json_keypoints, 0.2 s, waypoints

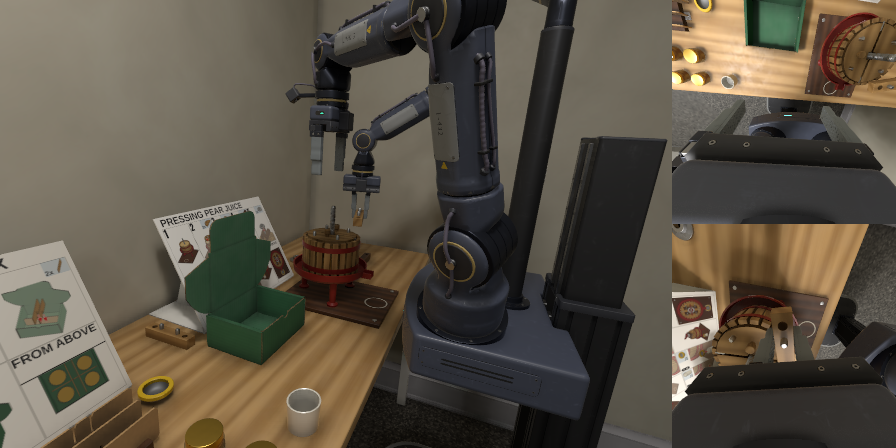R 391 -232 251, 0 -1 -100, -97 -25 0, 25. L 365 94 417, 0 0 -100, 0 -100 0, 110. Base. Camera 70 792 482, 35 -90 -24, -93 -38 6
{"right": {"points": [390.4, -230.9, 371.1, 412.3, -226.2, 251.1, 368.8, -237.5, 251.2]}, "left": {"points": [365.6, 94.0, 537.0, 365.4, 29.2, 416.9, 365.4, 159.2, 417.1]}, "base": [0.0, 0.0, 0.000]}

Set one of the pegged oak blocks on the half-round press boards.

{"right": {"points": [400.2, -188.5, 377.6, 410.4, -188.1, 257.7, 390.3, -190.0, 257.6]}, "left": {"points": [365.4, 94.3, 537.0, 365.3, 29.3, 417.0, 365.3, 159.3, 417.0]}}
